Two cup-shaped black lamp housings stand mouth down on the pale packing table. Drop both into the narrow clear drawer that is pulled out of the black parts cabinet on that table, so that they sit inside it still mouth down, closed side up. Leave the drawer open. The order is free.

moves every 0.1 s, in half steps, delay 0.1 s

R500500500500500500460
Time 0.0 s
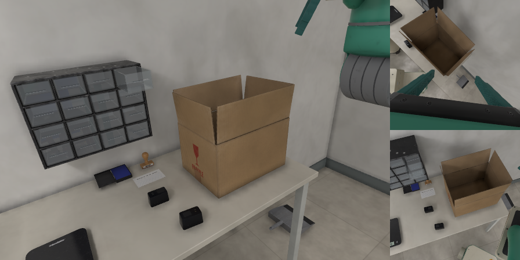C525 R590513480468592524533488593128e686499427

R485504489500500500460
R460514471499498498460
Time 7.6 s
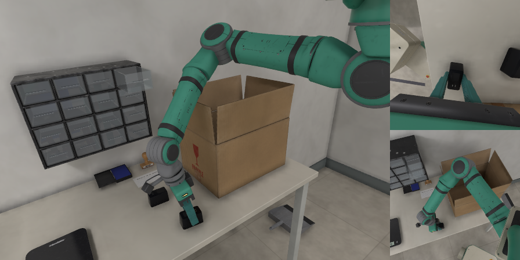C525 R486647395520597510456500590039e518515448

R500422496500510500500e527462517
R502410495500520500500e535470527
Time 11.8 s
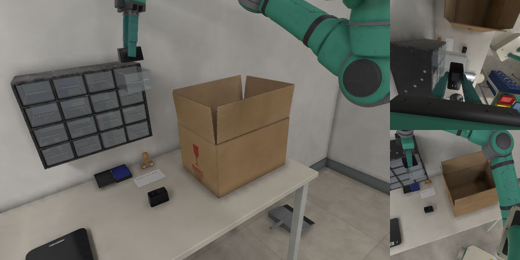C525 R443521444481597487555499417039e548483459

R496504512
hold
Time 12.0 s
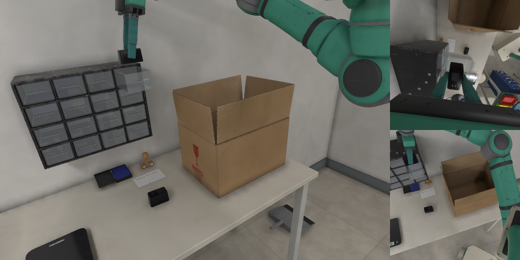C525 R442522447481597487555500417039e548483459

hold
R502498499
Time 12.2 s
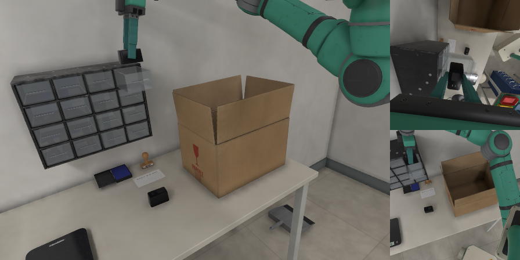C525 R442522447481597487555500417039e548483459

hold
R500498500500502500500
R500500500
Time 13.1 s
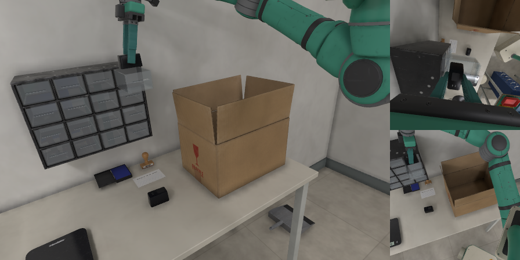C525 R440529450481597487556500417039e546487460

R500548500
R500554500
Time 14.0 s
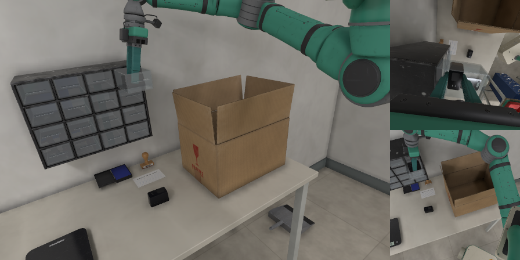C525 R440543450481597487556500417039e548494465

R500500500500500500509
hold
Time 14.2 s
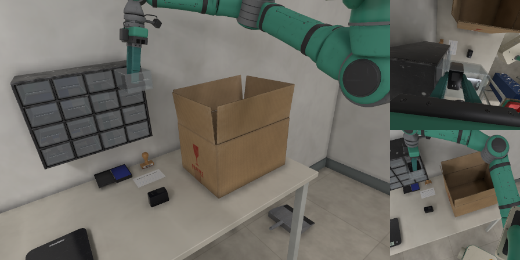C525 R440543450481597487556500417048e548494465

hold
R502496499
R502480499
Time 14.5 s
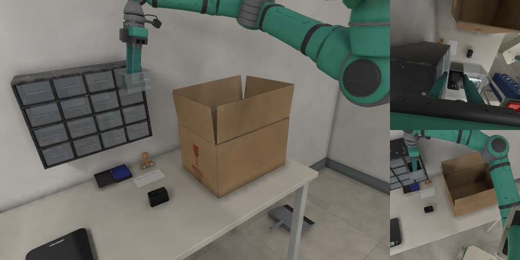C525 R440543450481597487556500417048e548494465

R500460500
R501454497
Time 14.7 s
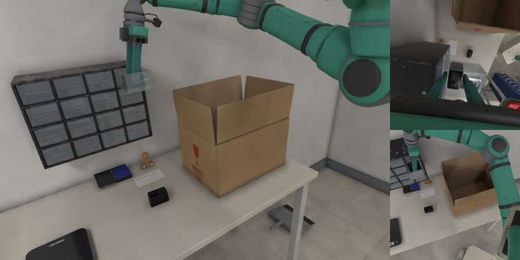C525 R440540450481597487556500417048e548492464

R505460491
R513474479
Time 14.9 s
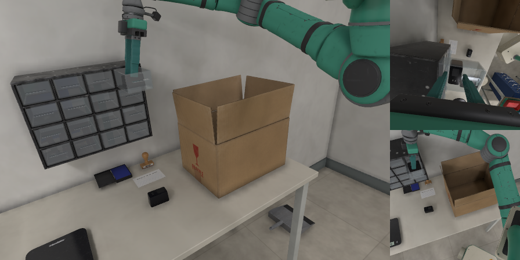C525 R440535450481597487556500417048e548489462

R520486470
R516494480
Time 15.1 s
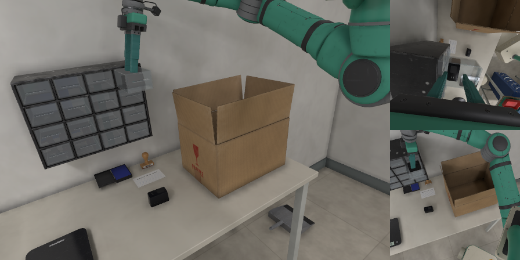C525 R442533447481597487556500417048e550488463

hold
R500500500
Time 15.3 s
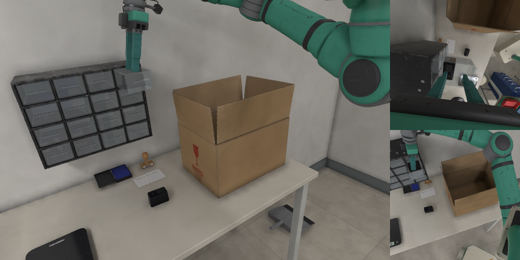C525 R443532445481597488556500417048e550487463

hold
R501502497500500500465
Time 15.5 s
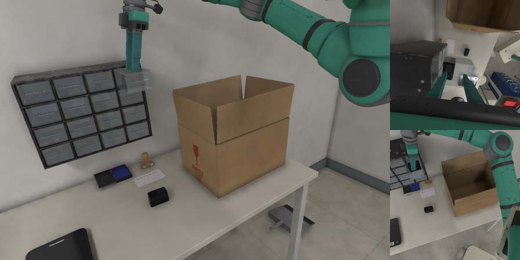C525 R443532445481597487556500417048e550487463

R510506487
R517512478
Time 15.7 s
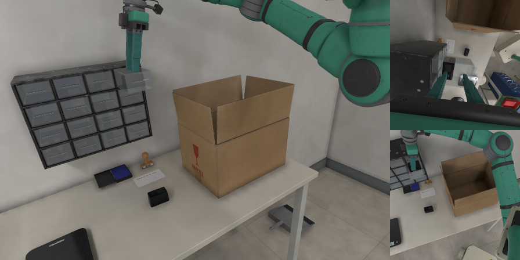C525 R444533444481597488556500417018e551487463

R514528481
R507542491
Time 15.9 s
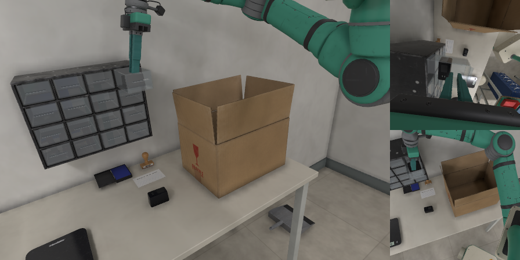C525 R446536442481597488556500417013e553488464

R499540503
R491528515
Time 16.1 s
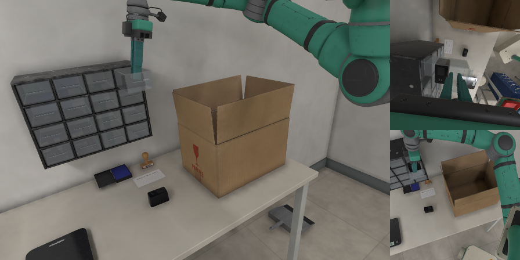C525 R446541442481597488556500417013e553490466

R479516528
R473506539
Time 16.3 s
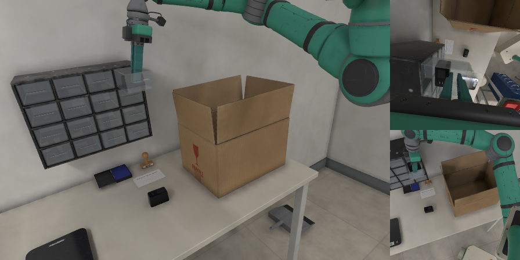C525 R443543445481597487556500417013e551492465

R472502542
R476498536
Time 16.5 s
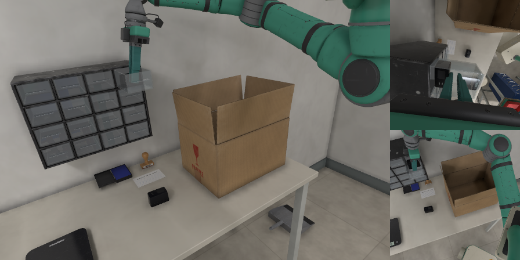C525 R440543450482597487556500417013e548493465

R490490517
R503478497
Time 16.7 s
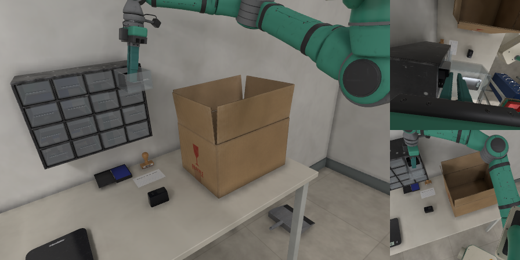C525 R439542452482597487556499417013e547493464

R511456485
R515440479
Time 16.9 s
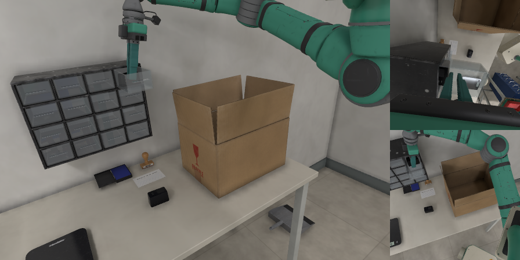C525 R440538450481597487556500417013e548490463

R517438473e506472489
R517444473
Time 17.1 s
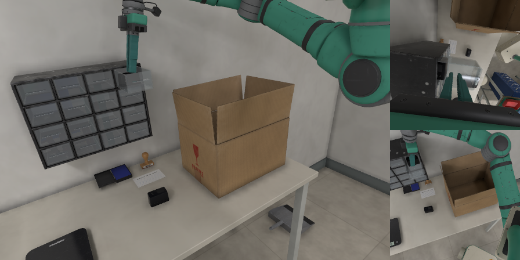C525 R442531447481597488556500417013e549487462

R511466485
hold
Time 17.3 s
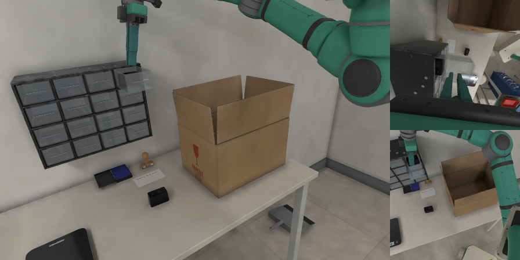C525 R443526445481597488556500417013e549485461

hold
hold
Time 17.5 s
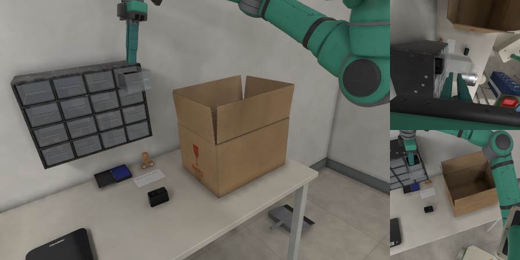C525 R443526445481597488556500417013e549485461

R510492472499498498540
R517482443501492497540
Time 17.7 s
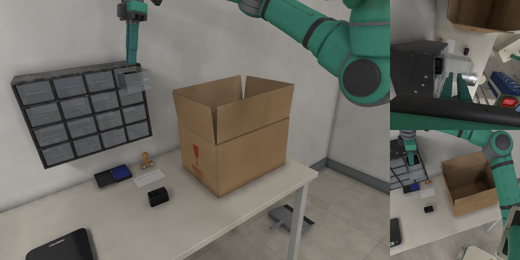C525 R444526443482597487556500417013e549484461

R508482421506484493540
R497494410509474490540
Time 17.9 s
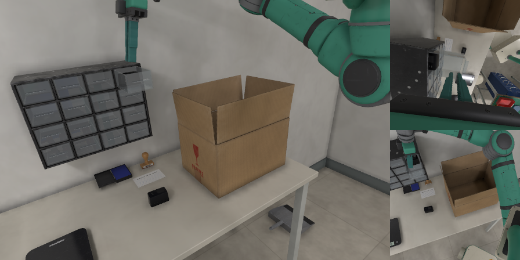C525 R445524435484598488561500421024e548481458

R492512404512466486540
R495532411514464486540
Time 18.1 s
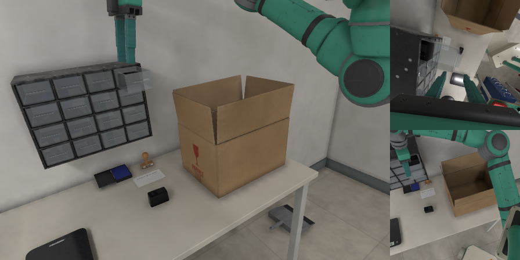C525 R444525424491599491571500429064e542480454

R504554422514464488540
R521572441515464489519e468522490
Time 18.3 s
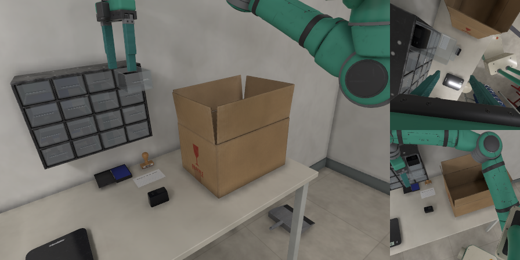C525 R445530415497600496580500440104e536481450

R528584458515462489500
R531590470518462490500
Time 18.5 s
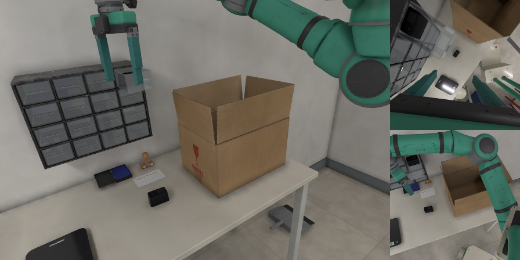C525 R448540410501600502588500452112e534484450

R531592481518464492500
R530594489517464493500
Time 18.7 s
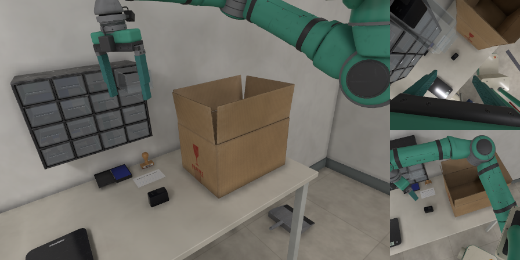C525 R451550408503599510594501465112e532486450

R525598498517464493500
R520598502517462495500
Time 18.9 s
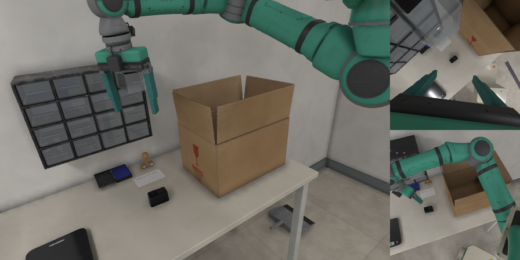C525 R454561407504599517598500479112e531489451

R514596507518464497500e486538508
R511590511517466499500
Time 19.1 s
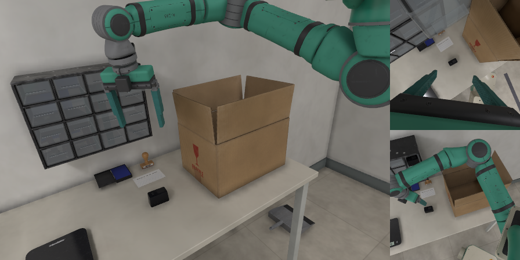C525 R456572408502597524600500493112e529494452

R506580510515470500500
R505564511513476501500
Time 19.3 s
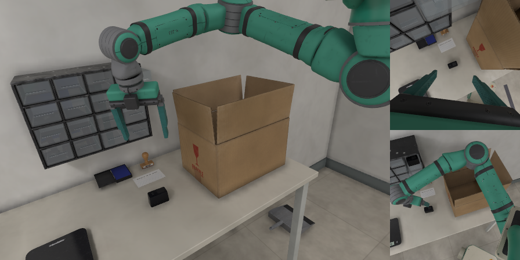C525 R457581409499595530600500505112e528497452

R502538506507486501500
hold
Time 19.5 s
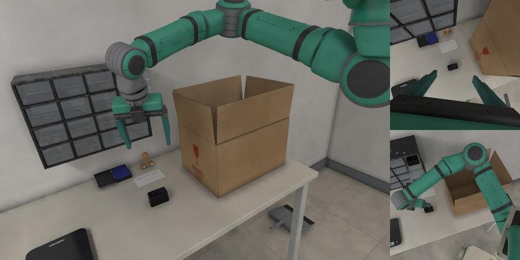C525 R457586410496594533599500511112e528499453

hold
hold
hold
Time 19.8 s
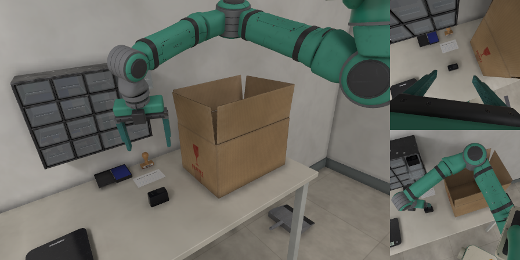C525 R457586410496594533599500511112e528499453

R498510505503498501500
R492534512505496502500
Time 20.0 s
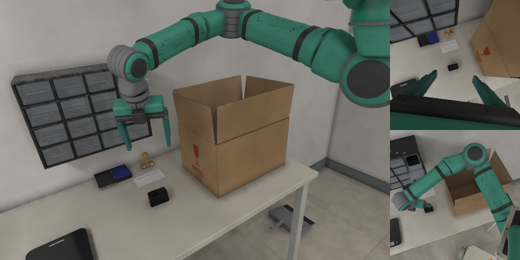C525 R457587410496594534599500512112e528499453

R484566520508490503500e486522497
R481594527513484505500e482528494
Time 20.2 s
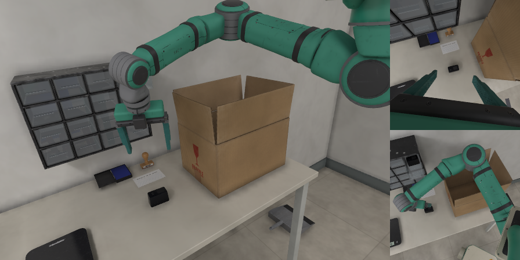C525 R455594413494593536599501515112e526501452

R483614533516480506500e478538494
R487624531516474506500e478542494
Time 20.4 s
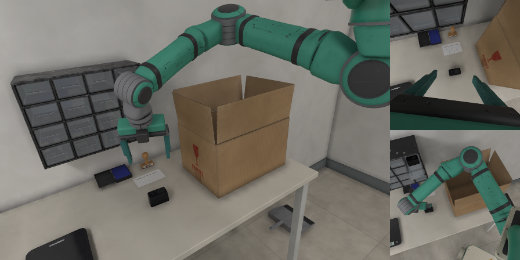C525 R453607416489590541597502523112e524506452

R494622526513470505500e481542495
R501610519512470502500e482538494
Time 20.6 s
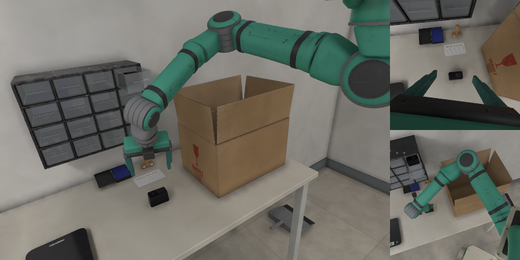C525 R452620419483588545594502533112e521510451

R509592511509472501500e487532495
R509566507504480500500e492522497
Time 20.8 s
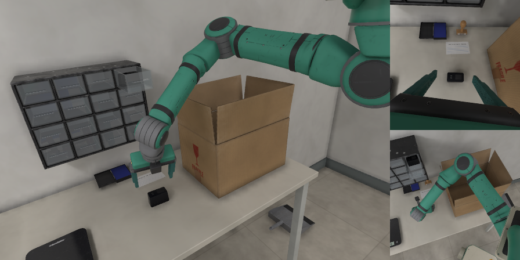C525 R453631421478586546590500543112e519514450

R506536504503490501500e497512499
R503512501501496502500e500504500
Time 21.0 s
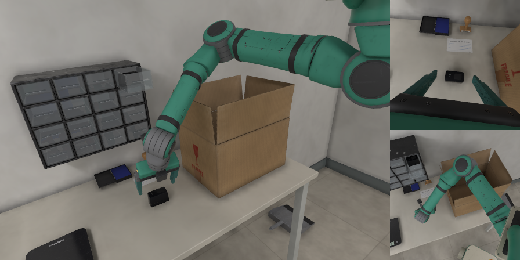C525 R454636421475586546588500548112e519516450

hold
hold
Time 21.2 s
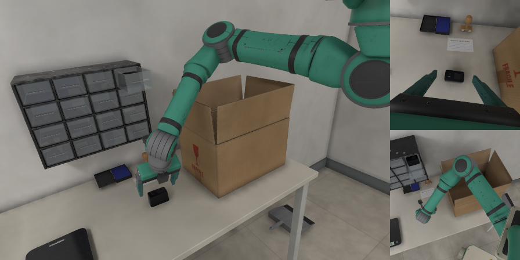C525 R454636421475586545588500548112e519516450

hold
Re496492495
Re487470479
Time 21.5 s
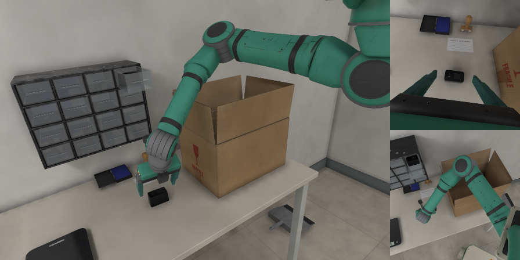C525 R454636421475586545588500548112e519515449

Re478452464
Re477446455
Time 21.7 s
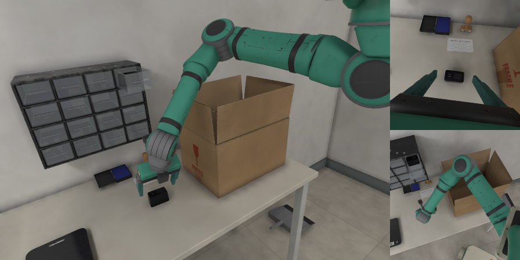C525 R454636421475585546588500548112e516510446

R500500500499500498500e476448454
Re482460462
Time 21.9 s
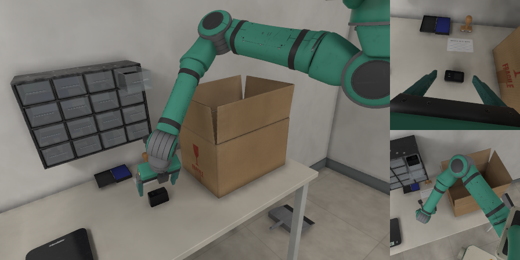C525 R454636421475585545588500548112e514504440

R500498500
hold
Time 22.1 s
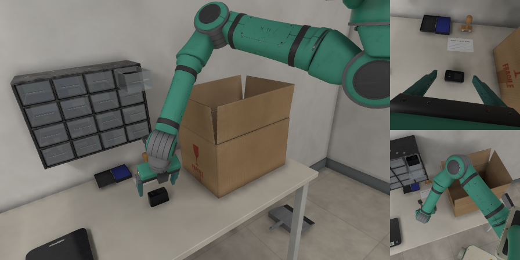C525 R454636421475586545588500548112e513502438

hold
hold
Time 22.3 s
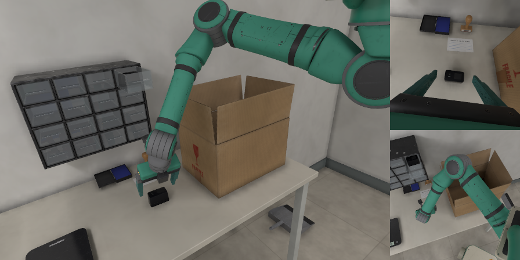C525 R454636421476586545588500548112e513502438

R500526504500498500500e505540522
R498548510e511578543
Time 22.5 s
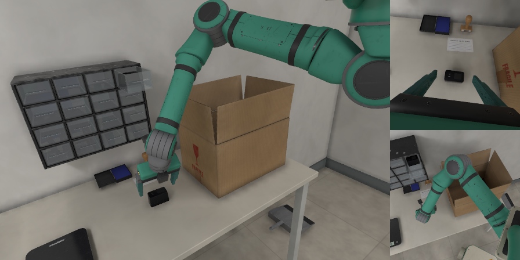C525 R454638422475586545588500548112e513505440

R496550510500498500500e513582542
R497538508e513566531
